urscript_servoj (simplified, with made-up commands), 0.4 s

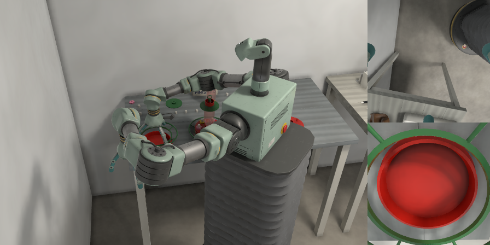R joints 73 5 -91 59 -132 94 102, 576 -15 55, 0 0 -100, -24 97 0, 142, tips 0 -102 134, 84 49 137, -83 47 139. L joints 5 110 -1 129 -102 98 -84, 303 423 317, 0 0 -100, 0 -100 0, 142, tips 0 82 147, 71 -41 147, -71 -41 147. Torso joints 486. Base. Camera -492 1156 1352, 48 -63 -61, -81 -59 -2
right: servoj([1.2737, 0.0955, -1.5894, 1.0248, -2.3004, 1.6465, 1.7873])
right: rq_move(0)
right: set_thumb([0.000, -0.102, 0.134])
right: set_index([0.084, 0.049, 0.137])
right: set_middle([-0.083, 0.047, 0.139])
left: servoj([0.0913, 1.9123, -0.0092, 2.2449, -1.7735, 1.7113, -1.4592])
left: rq_move(0)
left: set_thumb([0.000, 0.082, 0.147])
left: set_index([0.071, -0.041, 0.147])
left: set_middle([-0.071, -0.041, 0.147])
set_torso([0.486])
set_base([0.000, 0.000, 0.0000])

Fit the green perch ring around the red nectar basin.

right: servoj([1.2372, 0.0674, -1.5901, 0.9562, -2.3043, 1.6052, 1.7706])
right: set_index([0.086, 0.051, 0.136])
right: set_middle([-0.085, 0.048, 0.138])
set_base([0.000, 0.000, 0.0003])
